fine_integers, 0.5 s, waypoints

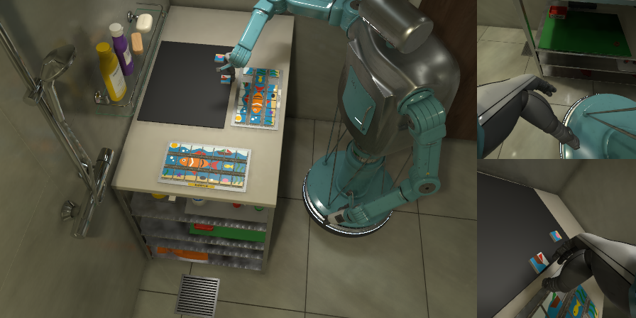R 511 -383 866, 0 0 -100, -10 -100 0, 44, tips 15 17 125, 21 76 125, 4 76 125. L 213 190 472, -42 -51 -75, -87 -3 50, 96, tips 15 12 123, 21 -106 124, 4 -106 125. Base. Camera 882 861 2219, -17 -52 -84, -95 31 0
51056,-38336,86566,31361,-1552,-35,4435,1478,1685,12470,2111,7648,12532,400,7593,12506,21283,18974,47209,18566,-15507,157,9600,1516,1197,12310,2121,-10565,12425,412,-10618,12530,0,0,0

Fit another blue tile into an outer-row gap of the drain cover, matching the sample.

52862,-40590,84469,30793,-6108,28,4435,1481,1696,12471,2105,7582,12535,406,7576,12482,21280,18979,47205,18565,-15505,156,9600,1514,1197,12310,2122,-10565,12425,412,-10618,12530,6,0,1
